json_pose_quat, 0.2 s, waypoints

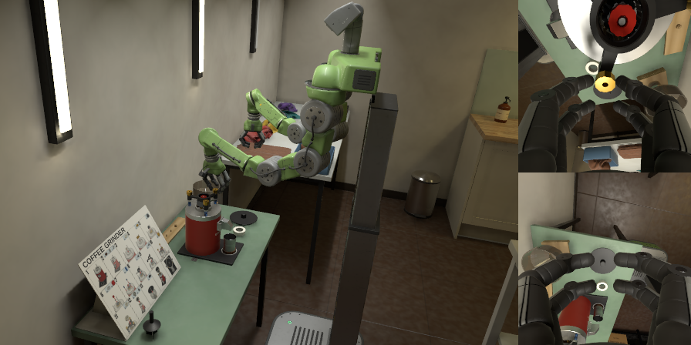R 471 -406 1050, 0 0 -100, -98 -21 0, 20, tips 19 -18 131, 18 18 130, -18 18 130, -18 -18 130. L 508 -8 996, -9 -26 -96, 95 -31 0, 26, tips 18 21 147, 18 -21 147, -18 -20 146, -18 20 146. Base. Camera -53 1595 1811, 21 -89 -40, -96 -26 7
{"right": {"position": [0.471, -0.406, 1.050], "rotation": [0.001, 0.777, -0.630, 0.000], "gripper": 0.020, "thumb": [0.019, -0.018, 0.131], "index": [0.018, 0.018, 0.130], "middle": [-0.018, 0.018, 0.130], "ring": [-0.018, -0.018, 0.130]}, "left": {"position": [0.508, -0.008, 0.996], "rotation": [0.082, 0.800, 0.584, -0.113], "gripper": 0.026, "thumb": [0.018, 0.021, 0.147], "index": [0.018, -0.021, 0.147], "middle": [-0.018, -0.020, 0.146], "ring": [-0.018, 0.020, 0.146]}, "base": [0.000, 0.000, 0.000]}

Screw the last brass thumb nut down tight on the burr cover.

{"left": {"position": [0.515, -0.008, 0.997], "rotation": [0.105, 0.630, 0.764, -0.089], "index": [0.018, -0.020, 0.147], "ring": [-0.018, 0.021, 0.146]}}
